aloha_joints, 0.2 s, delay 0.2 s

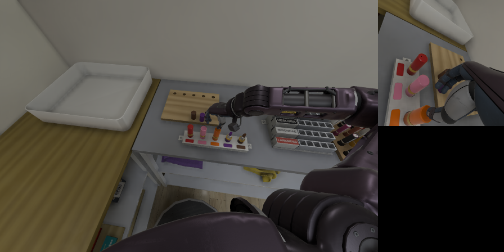R joints 106 76 -118 135 61 -46 37, 399 -190 104, 0 0 -100, 84 54 0, 33, tips 12 16 105, 20 62 106, 5 62 106, -9 34 55, -18 32 50. Torso joints 614. Head -14 54. Camera 121 -20 525, 56 -14 -81, -25 -97 0
[1.844, 1.328, -2.063, 2.364, 1.072, -0.810, 0.648, 0.41, 0.012, 0.016, 0.105, 0.020, 0.062, 0.106, 0.005, 0.062, 0.106, -0.009, 0.034, 0.055, -0.018, 0.032, 0.050, 0.614, -0.250, 0.950]

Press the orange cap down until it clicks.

[1.798, 1.321, -2.076, 2.346, 1.014, -0.775, 0.667, 0.41, 0.012, 0.017, 0.105, 0.020, 0.062, 0.106, 0.005, 0.062, 0.106, -0.009, 0.034, 0.056, -0.018, 0.032, 0.049, 0.614, -0.250, 0.950]
